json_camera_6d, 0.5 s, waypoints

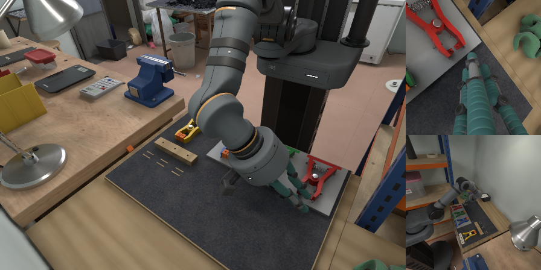R 214 144 537, 65 62 43, 65 -16 -74, 21. Base. Camera 529, -7 -76 -65
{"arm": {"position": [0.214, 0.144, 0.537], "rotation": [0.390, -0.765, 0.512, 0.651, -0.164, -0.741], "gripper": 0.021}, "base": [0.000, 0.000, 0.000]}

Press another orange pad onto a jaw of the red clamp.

{"arm": {"position": [0.208, 0.168, 0.536], "rotation": [0.576, -0.810, -0.112, 0.197, 0.270, -0.942], "gripper": 0.009}, "base": [0.000, 0.000, 0.000]}
